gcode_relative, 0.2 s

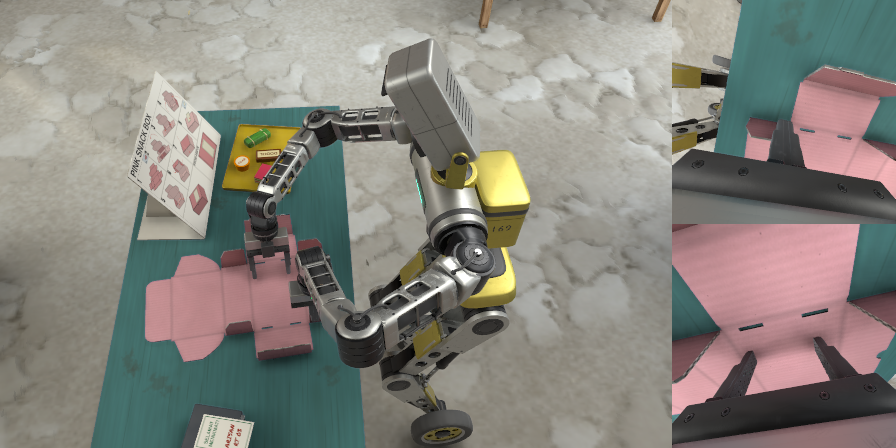R 479 -34 17, -2 31 -95, -100 -8 0, 80. L 373 140 60, 0 7 -100, 100 5 0, 0. Base. Camera 385 942 1422, -5 -62 -78, -100 10 -1

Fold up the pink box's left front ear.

T2 G91 G1 X1.5 Y-23.0 Z-6.3
